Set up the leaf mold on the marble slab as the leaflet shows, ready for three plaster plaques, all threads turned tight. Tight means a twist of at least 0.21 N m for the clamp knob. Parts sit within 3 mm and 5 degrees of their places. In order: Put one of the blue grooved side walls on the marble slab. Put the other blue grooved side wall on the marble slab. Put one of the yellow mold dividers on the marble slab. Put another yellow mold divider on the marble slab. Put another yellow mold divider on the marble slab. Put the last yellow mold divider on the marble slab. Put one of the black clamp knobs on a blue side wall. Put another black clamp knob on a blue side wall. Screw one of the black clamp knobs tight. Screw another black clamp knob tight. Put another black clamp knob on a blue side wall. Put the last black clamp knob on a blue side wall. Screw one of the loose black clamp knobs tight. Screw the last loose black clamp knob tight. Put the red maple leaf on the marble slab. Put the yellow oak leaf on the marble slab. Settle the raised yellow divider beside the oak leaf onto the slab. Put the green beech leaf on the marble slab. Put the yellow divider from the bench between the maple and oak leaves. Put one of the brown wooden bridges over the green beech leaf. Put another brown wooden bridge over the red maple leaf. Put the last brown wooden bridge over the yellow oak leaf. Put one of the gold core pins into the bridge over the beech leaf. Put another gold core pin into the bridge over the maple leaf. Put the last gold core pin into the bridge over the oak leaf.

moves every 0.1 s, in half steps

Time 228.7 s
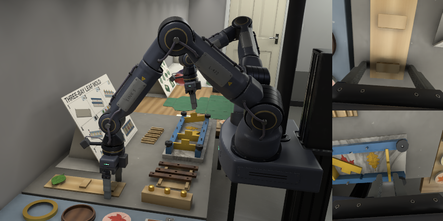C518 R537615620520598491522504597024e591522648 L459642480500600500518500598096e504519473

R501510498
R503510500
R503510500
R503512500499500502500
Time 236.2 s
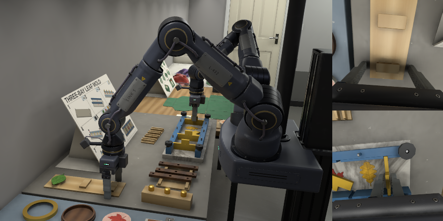C518 R537629620500600499522501598016e594525649 L459642480500600500518500598096e504519473

R499430479500484500500
R494446452500466500500
R488470424500444500500
R485488404500426500500
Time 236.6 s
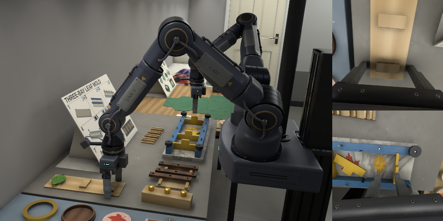C518 R536618612500600500499500600039e593519645 L459642480500600500518500598096e504519473

R482498394500418500500
R483500392500418500500
R487500413500434500500
R492500433500448500500
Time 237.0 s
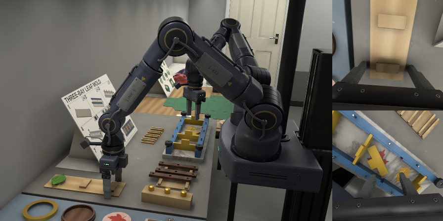C518 R532618591500600500447500585053e574526648 L459642480500600500518500598096e504519473

R495502448498458499500e434546506
R494508452498464499500e430606531
R495524465499474502500e433654539
R496532479499486502500e450648527
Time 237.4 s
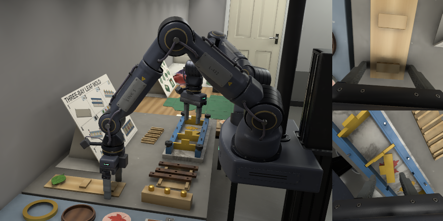C518 R530620582501600500427501569053e560544652 L459642479500600500518500598096e504519473

R500522490e474586510
R501506496e490530503
hold
hold
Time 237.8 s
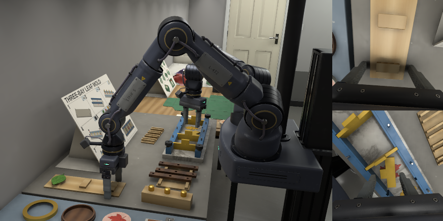C518 R530623581500600500426501567053e557555654 L459642480500600500518500598096e504519473

R501502498
R503504500
R503508500
R503510500
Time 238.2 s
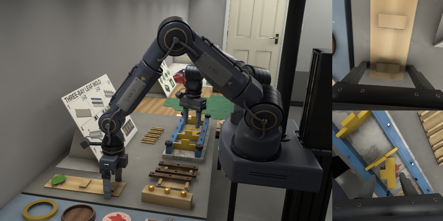C518 R530624581500600500426501567053e557556654 L459642480500600500518500598096e504519473

R501512498
R501512498
R503512500
R503510500
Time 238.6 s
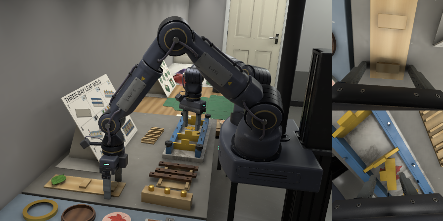C518 R530627581500600500426501567053e556558654 L459642480500600500518500598096e504519473

R503510500
R501510498
R501512498
R501512498
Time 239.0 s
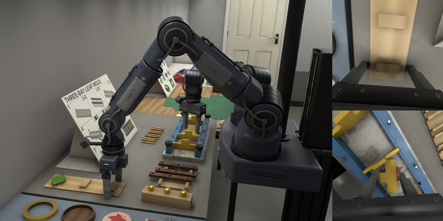C518 R530630581501600500426501567053e556559654 L459642480500600500518500598096e504519473

R503510500
R502510501
R503510500
R501512498
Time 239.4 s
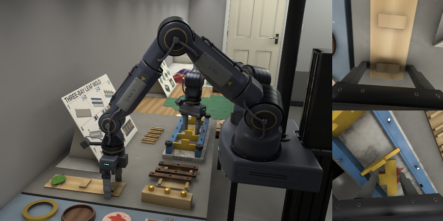C518 R530632581501600500426501567053e555561654 L459642480500600500518500598096e504519473

R501512498
R501510498
R503510500
R503510500
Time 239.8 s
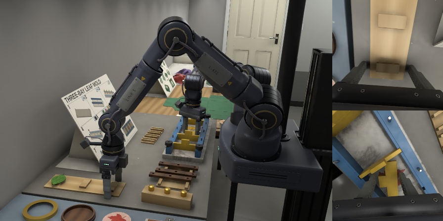C518 R530634581500600500426501567053e555562654 L459642480500600500518500598096e504519473

R503512500
hold
hold
R500500500502500501460
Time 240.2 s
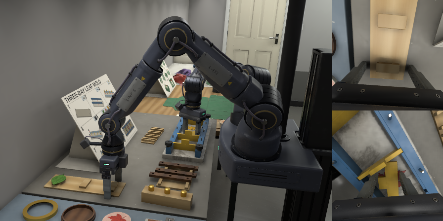C518 R530636581501600500426501567053e555564654 L459642480500600500518500598096e504519473

R500500500502500501460
R501498498500500500460
R503498500500500500460
R503498500500500500490
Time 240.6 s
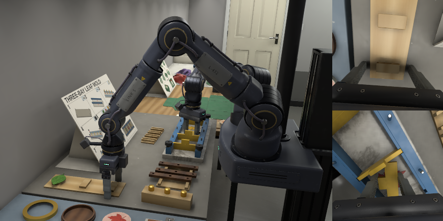C518 R530636581500600500426500567045e554563654 L459642480500600500518500598096e504519473

R503500500500500500490
R501498498500500500490
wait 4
R500490503
R501478506
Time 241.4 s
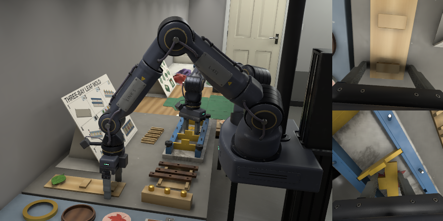C518 R530636581500600500426500567045e554563654 L459642480500600500518500598096e504519473

R499460504
R502446501e510468500
R500436503e514464501
R496438512500504500500
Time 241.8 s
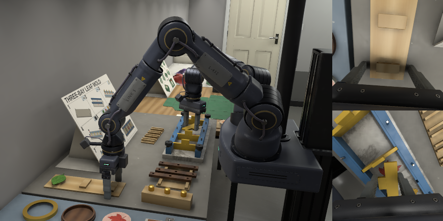C518 R530627582500600500426500567045e557557654 L459642480500600500518500598096e504519473

R475458541500524500500
R456484572500546500500
R444498593500558500500
R442504599500560500500e552502515
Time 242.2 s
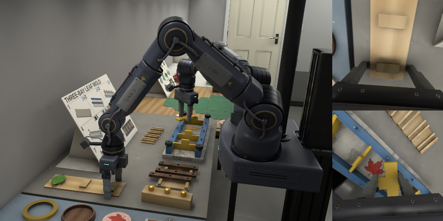C518 R522620595501600500446501584045e568552657 L459642480500600500518500598096e504519473

R439504600502558501500e537506511
R436504603502560501500e522510507
R439504600502560501500
R440506598502560501500
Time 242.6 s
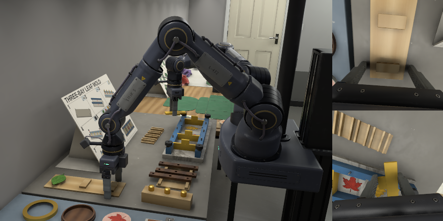C518 R511621613501600499480501598045e574554659 L459642480500600500518500598096e504519473

R444514593502558501500
R451524578502552501500
R467542551502534501500
R483556528
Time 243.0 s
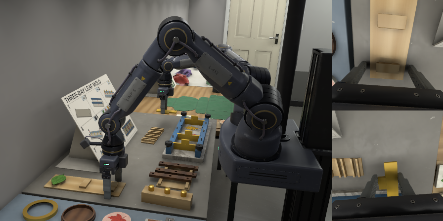C518 R499627632500600500521500598045e572557659 L459642480500600500518500598096e504519473

R495562509
R500560500
R502548497
R502532497
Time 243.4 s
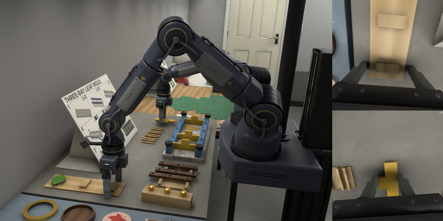C518 R499639633500600500522500598045e571564660 L459642480500600500518500598096e504519473

R501514498
hold
hold
R501498498500500500512
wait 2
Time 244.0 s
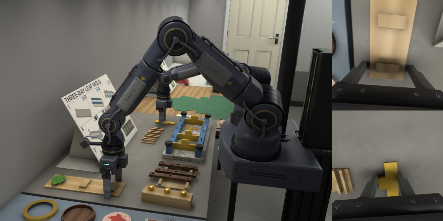C518 R498641633500600500522500598045e570565660 L459642480500600500518500598096e504519473

hold
hold
hold
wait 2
R501466498 L501468498
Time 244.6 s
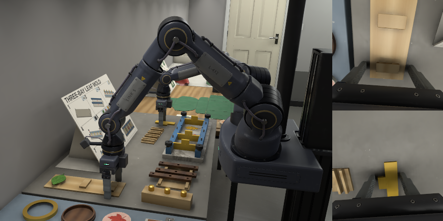C518 R498641633500600500522500598057e570565660 L459642480500600500518500598096e504519473

R503432500e504468498 L501436498
R509410502e516458500 L496412499500500500500
R523412506500502500500 L487416500500504500495
R549420519500512500500 L471428505500524500500
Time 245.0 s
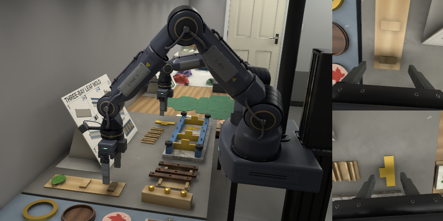C518 R500626634500600500522500598057e574557659 L458627480499600500519500598096e512511472

R578436531500524500500 L457450506500546500495
R603452541500532500500 L440470508500566500500
R613468544498534499500 L430486508500576500495
R616476546498534499500e622468485 L420496511500584500500
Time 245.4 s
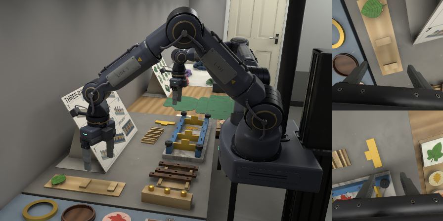C518 R516616640499600500538500592057e595546659 L449620482500600500551500586091e509514469

R609480543500530500500e615474477 L418498514500584500495
R585484534500524500500e588480476 L418500514500582500495
R561488523501518498500e559486480 L417500511499582502500
R531494512e526492490 L417502511500584503495
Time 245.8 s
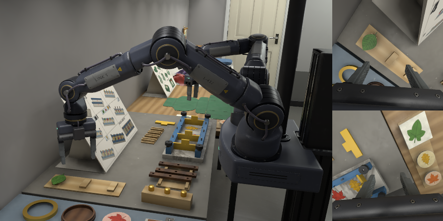C518 R537612649499600500557500582057e615541654 L429620485501600500593499536082e499528470

R512498504 L422504512502582501500
L435514507502570501495
L451522507500554503500
L469534504500530503495
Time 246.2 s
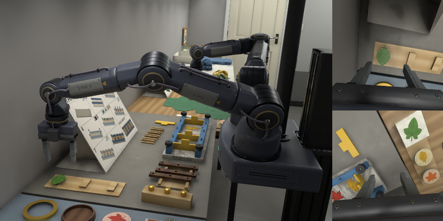C518 R538612650500600501558500582057e616541653 L416622487501600500599499487072e491545474

L483540502
L494530498499502502495
hold
L501498498500500500495
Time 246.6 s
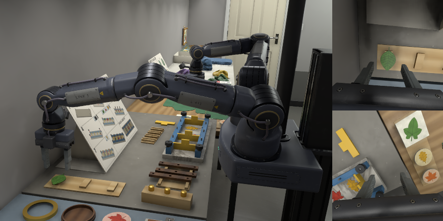C518 R538612650500600501558499582057e616541653 L413628487500600500598500481062e489552476

hold
L503500500500498500497
hold
hold
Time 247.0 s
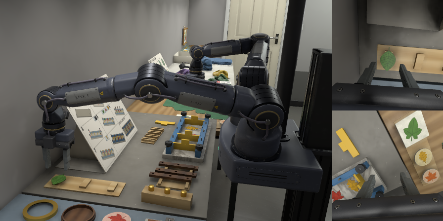C518 R538612650500600501558499582057e616541653 L413628488500600500598500482054e489552476

hold
hold
L502520497
L502542497
L502556497
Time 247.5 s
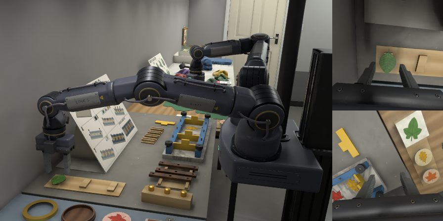C518 R538612650500600501558499582057e616541653 L413634487500600500598500482054e489555476

L501548498
L504530498
hold
L501500498
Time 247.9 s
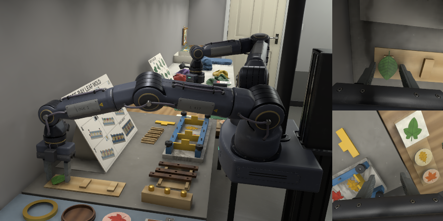C518 R538612650500600501558499582057e616541653 L413639487500600500598500482054e488559476

L503498500502500501495
L503500500
hold
hold
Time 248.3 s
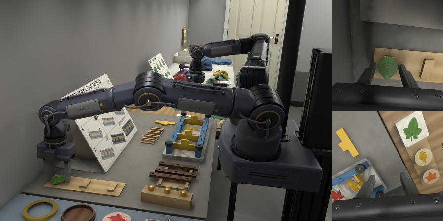C518 R538612650500600501558499582057e616541653 L413639487500600500598500482052e488558476

hold
hold
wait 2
L501498498500500500496
hold
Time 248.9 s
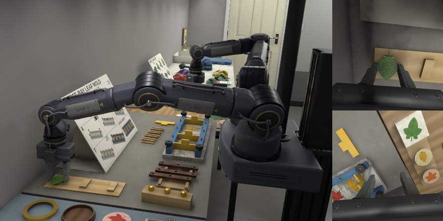C518 R538612650500600501558499582057e616541653 L413639487500600500598500482045e488558476

hold
hold
hold
L504498498
hold
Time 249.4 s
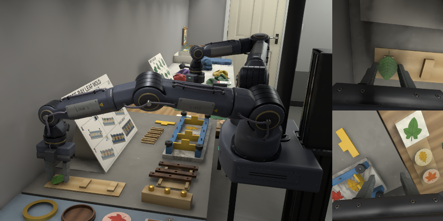C518 R538612650500600501558499582057e616541653 L413639487500600500598500482045e488558476

L504498498
hold
hold
hold
L503462500
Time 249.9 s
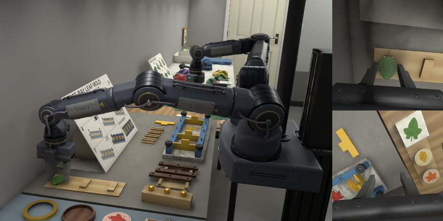C518 R538612650500600501558499582057e616541653 L414639487500600500598500482045e488558476

L508428499
L531412499
L561428500500502500500
L590450500500504500500
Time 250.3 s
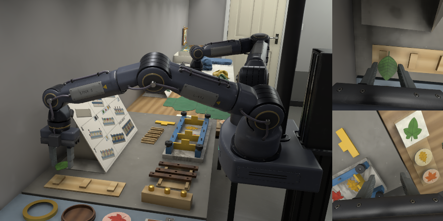C518 R538612650500600501558499582057e616541653 L419625488499600500598501482045e493541472

L610476500500506500500
L623494509
L632496520501506498500
L635498536500516497500
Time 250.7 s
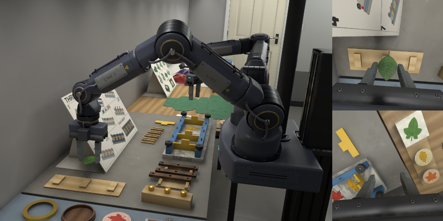C518 R538612650500600501558499582057e616541653 L443622489499600500598501479045e505520466

L631500550500534497500
L623502567500554497500
L612502578501566498500
L604502588500572500500
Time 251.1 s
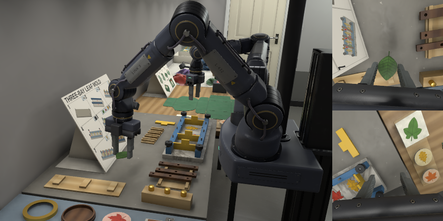C518 R538612650500600501558499582057e616541653 L467622502499600500585501448045e513509467

L601502595500574500500
L597502597498572499500
L597502600500574497500
L595502599501568498500
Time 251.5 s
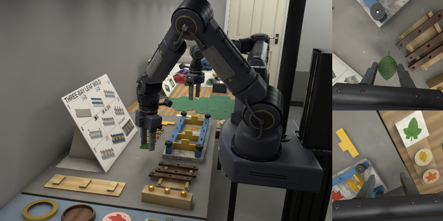C518 R538612650500600501558499582057e616541653 L487622521499600500548500412045e515507475

L595502599501560498500
L595500596500550500500
L597500600500550500500
L592500593500548500500
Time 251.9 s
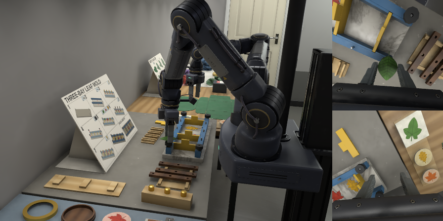C518 R538612650500600501558499582057e616541653 L507623542499600500510500401045e516507489

L589500591501550498500
L573504576501542498500
L553514555502530501500
L532516530502516501500
